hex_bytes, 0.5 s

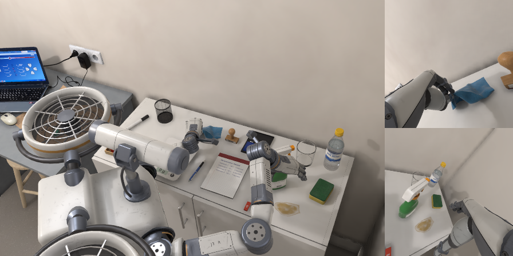R 214 1070 807, 0 100 0, 96 0 29, 96, tips 15 -12 123, 21 106 124, 4 106 125, -13 107 122, -28 104 102. L -91 1248 1248, 4 84 54, -7 54 -84, 0, tips 16 -46 122, 23 -56 126, 6 -47 122, -10 -43 56, -22 -42 51. Camera 1303, -7 70 71, 100 10 0

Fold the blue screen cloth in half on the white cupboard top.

7FF8008008008008000008008008008008008008008008008008008008008008007FE8588167DD7E37D6FFF800800800800800800800800800800800800800800800
